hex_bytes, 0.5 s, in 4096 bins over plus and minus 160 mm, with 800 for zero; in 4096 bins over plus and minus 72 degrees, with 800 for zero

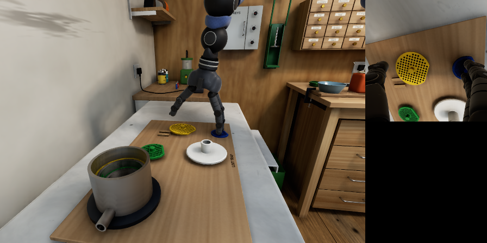R 45 234 605, -18 98 8, 90 20 -40, 152, tips 0 -92 177, 15 90 178, -15 91 178. Camera 287, -1 37 93, 100 1 0

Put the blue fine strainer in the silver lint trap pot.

7FC7F6849800800800000800800800800800800800800800
